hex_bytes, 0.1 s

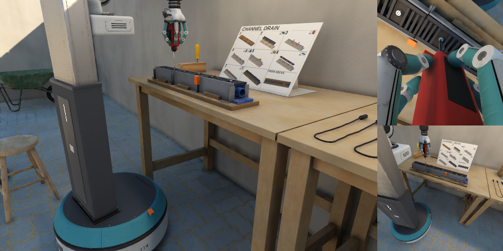R -70 23 1320, -2 100 0, -22 -1 98, 38, tips 0 -26 146, 28 -10 146, 18 23 147, -16 21 145, -27 -8 146. Base. Camera 1100, 0 34 94, 100 1 0

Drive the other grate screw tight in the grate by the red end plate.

8047FE811800800800DAE8008008008008008008008008007F2807811800800800800800800
